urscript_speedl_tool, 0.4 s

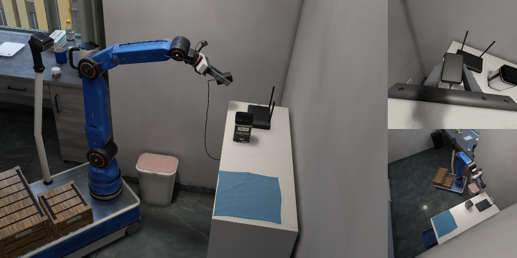R 206 920 1669, 83 56 2, 8 -8 -99, 49. Camera 2121, 3 59 81, 100 -6 0

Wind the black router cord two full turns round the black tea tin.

speedl(in_tool([0.119, -0.207, 0.101, 0.26, 0.05, -0.18]), a=5)
rq_move(176)
